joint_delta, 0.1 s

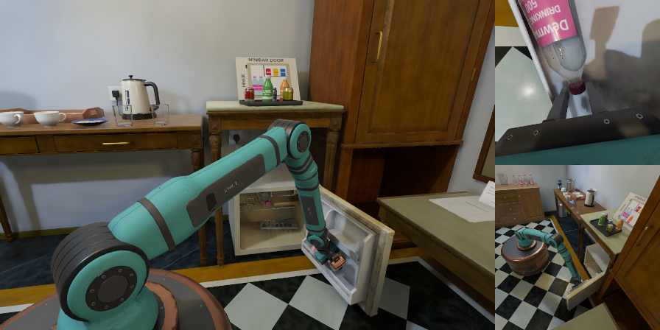R joints 11 69 87 72 -12 38, 969 -219 129, 40 -28 -87, 73 -48 49, 34. Base. Camera -82 -449 967, 77 55 -31, 58 -81 0

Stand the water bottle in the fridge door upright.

R501507492506502493500 B500500500
